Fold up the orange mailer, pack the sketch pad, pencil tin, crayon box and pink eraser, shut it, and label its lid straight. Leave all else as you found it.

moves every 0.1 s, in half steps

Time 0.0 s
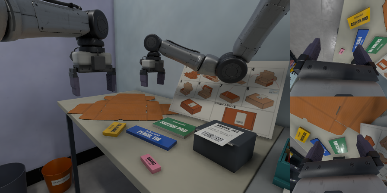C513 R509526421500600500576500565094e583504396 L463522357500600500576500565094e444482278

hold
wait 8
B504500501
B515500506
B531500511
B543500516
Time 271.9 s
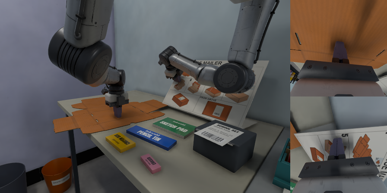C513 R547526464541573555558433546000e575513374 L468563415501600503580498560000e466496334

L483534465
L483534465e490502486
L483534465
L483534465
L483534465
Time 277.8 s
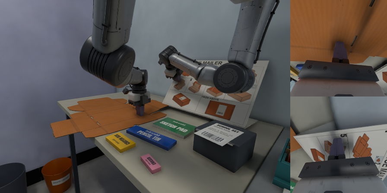C513 R547525464540573555559433546000e575513374 L494563420503600503580496560000e478498339

L462544456
L462542456
L462542454
L462544454
L462542454
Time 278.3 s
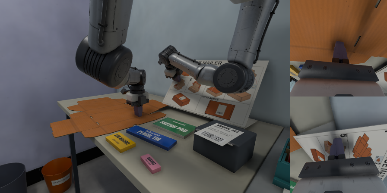C513 R547525464540573555559433546000e575513374 L492563419503600503580496560000e477499338

L464542453
L462544454
L464542453
L464542455
L464544455
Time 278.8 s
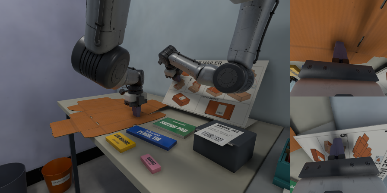C513 R547525464540574554559434546000e574513374 L490563417503600503580496560000e475499336

L462542454
L462542454
L462544454
L462544454
L464542453
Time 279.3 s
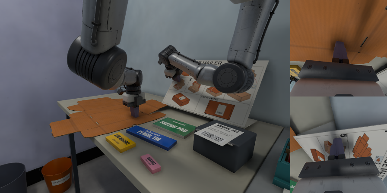C513 R547525464540574554559434546000e574513374 L488563416503600503580495560000e474500334

L464542453
L464542453
L464544455
L464544453
L464542453
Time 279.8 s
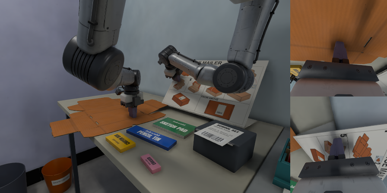C513 R547525464540574554559434546000e574513374 L486563414503600503580496560000e472500333

L466544455
L466544455
L466542455
L464542453e483500484
L464542453
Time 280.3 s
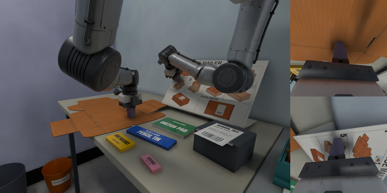C513 R547525464540574554559434546000e574513374 L484563413503600503580496560000e471500331

L464544453
L464542453
L464542453
L463542452
L464544453
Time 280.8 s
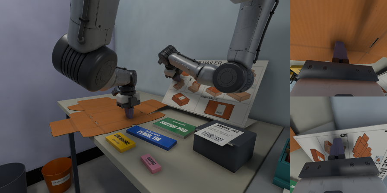C513 R546525464540574554559434546000e574512374 L482563411503600503580495560000e469500330

L463544452
L463542452
L463544452
L463544450
R500504492500500500500 L502502491500500500500
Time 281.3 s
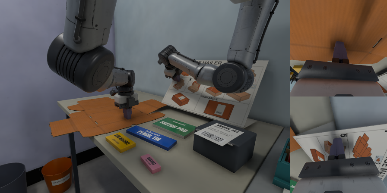C513 R546525464540574555559434546000e574512374 L480563410503600503580496560000e468500328

hold
R501502496
hold
hold
hold
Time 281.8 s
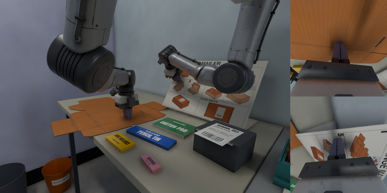C513 R546525463540574554559434546000e574513374 L481563409503600503580495560000e468500328

hold
hold
hold
hold
hold
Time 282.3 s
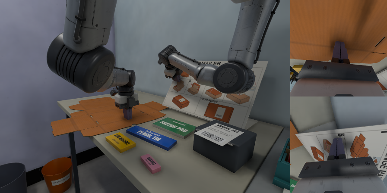C513 R546525463540574554559434546000e574512374 L481563409503600503580495560000e468500328

hold
hold
hold
hold
hold
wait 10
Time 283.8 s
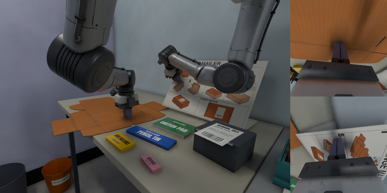C513 R546525463540574554559434546000e574512374 L481563409503600503580495560000e468500329

hold
hold
hold
hold
hold
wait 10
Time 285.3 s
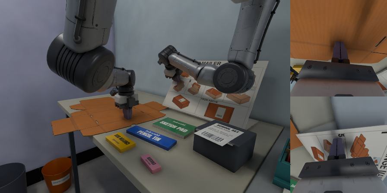C513 R546525463540574554559434546000e574512374 L481563409503600503580495560000e468500329

R493496498 L501486504
R481496499 L507474513
R462510512500498500500 L537472534501500504500
R451526527500498498500 L572488550502498508500
R470526528 L590510554503498512500
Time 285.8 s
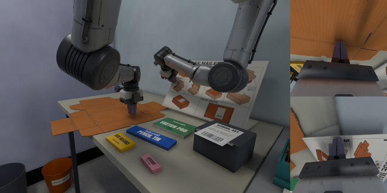C513 R540527465540574555558433547000e570512376 L488559415501600504580497560000e472499334

R497516519 L577530545503498512500
R511506510 L546536519
R512502507 L518532499
R510498508 L502530485500500498500
R515498509 L498538476497498497500
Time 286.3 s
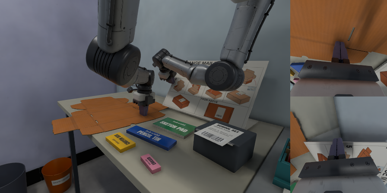C513 R540529468541573555558433547000e569511379 L498563421496600505580500560000e482498341

R517498510 L490540469495498495500
R518498508 L482540461491500496500
R520500507 L474540455491500498500
R520502507 L467540451490500502500e478506479
R520504507 L465542449491500504500
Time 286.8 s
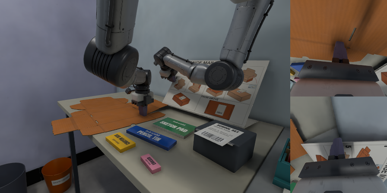C513 R541527470540574554559434547000e569512380 L498563420503600503579496561000e480499339

L465542451
L463542452
L463542452
L463542452
R518510506 L465542451
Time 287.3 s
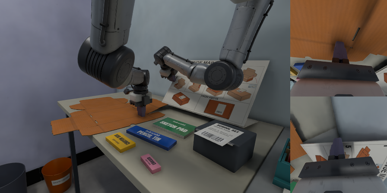C513 R541526470540574554559434547000e569512380 L496563418503600504580495560000e478499338

L465542451
L465542451
L466542453
L466542453
L466542453
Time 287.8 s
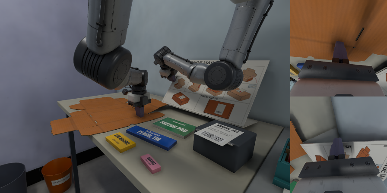C513 R541526470540574554559434547000e569511380 L494563417503600504579495561000e477500336

L465542451
L465542451
L466542453
L466542453
L466542453
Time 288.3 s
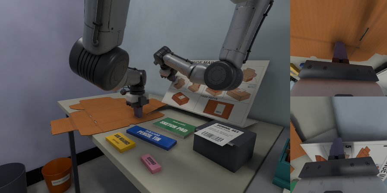C513 R541526470540574553559434547000e569511380 L492563415503600504579495561000e475500334

L466542453
L466542453
L467542452
L467542452491498506500
L467542452
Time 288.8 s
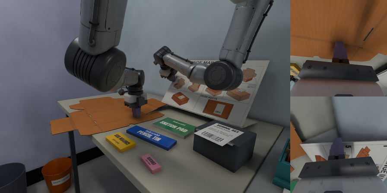C513 R541526470540574553559434547000e569511380 L490563413503600503579495561000e474501332

L467542452
R500504492500500500500 L502502493500500500500
hold
hold
L498502500
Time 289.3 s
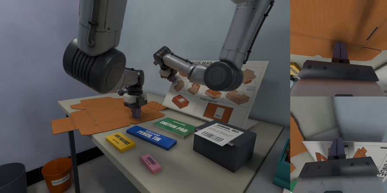C513 R541526469540575553559434547000e569512380 L490563412503600503579495562000e474501332

hold
R502502500
hold
hold
hold
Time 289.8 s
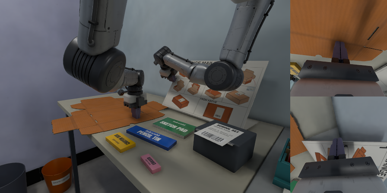C513 R541526469540574553559434547000e569511380 L490563412503600503579496561000e474501332

hold
hold
hold
hold
hold
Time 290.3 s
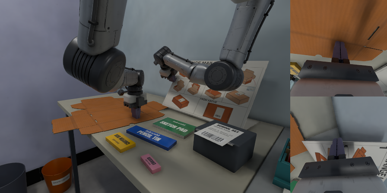C513 R541526469540574554559434547000e569511380 L490563412503600503579496561000e474501332

hold
hold
hold
hold
hold
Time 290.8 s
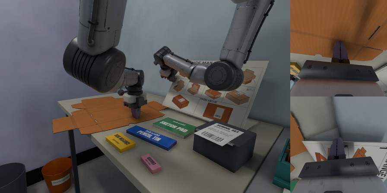C513 R541526469540574553559434547000e569511380 L490563412503600503579496561000e474501332

hold
hold
hold
hold
hold
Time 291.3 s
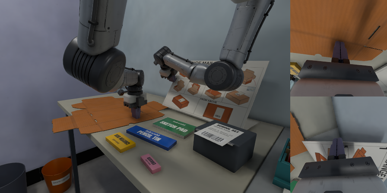C513 R541526469540574553559434547000e569511380 L490563412503600503579496561000e474501332

hold
hold
hold
hold
hold
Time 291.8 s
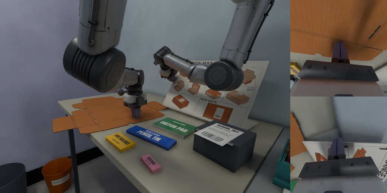C513 R541526469540574553559434547000e569511380 L490563412503600503579496561000e474501332

hold
hold
hold
hold
hold
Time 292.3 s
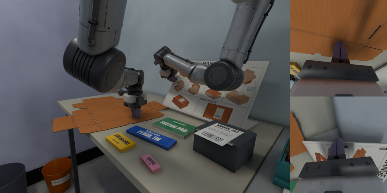C513 R541526469540574553559434547000e569511380 L490563412503600503579496561000e474501332

hold
hold
hold
hold
hold
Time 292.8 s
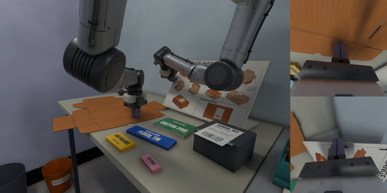C513 R541526469540574553559434547000e569511380 L490563412503600503579496561000e474501332

hold
hold
R502502501 L501486504
R505502505 L505474513
R508502506 L515472533500500502500
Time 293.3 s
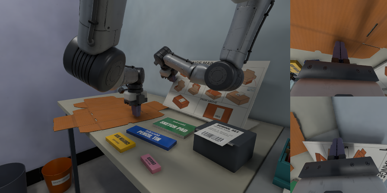C513 R541526469540574553559434547000e569512380 L491560414503600503579496561000e474500333

R508504508502498500500 L525488551500502506500
R508504508 L530510552500502508500
R510506506 L525530541500500508500
R510506506500500498500 L515534519
R512508507 L509528502
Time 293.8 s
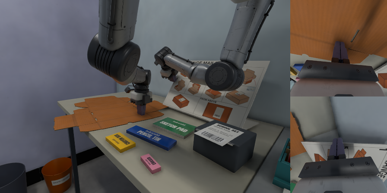C513 R542526470541573554558433547000e570512381 L495563423497600503579501561000e482496344

L503526489500500498500
L501532481497500497500
L494532475495500497500
L488532470
L481532466496500501500
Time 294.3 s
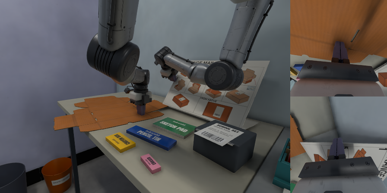C513 R542526471541573554558433547000e570512381 L495563423501600502580498560000e481497344

L476532463
L474532461
L474532461
L474532461
R511512501502498500500 L474532461
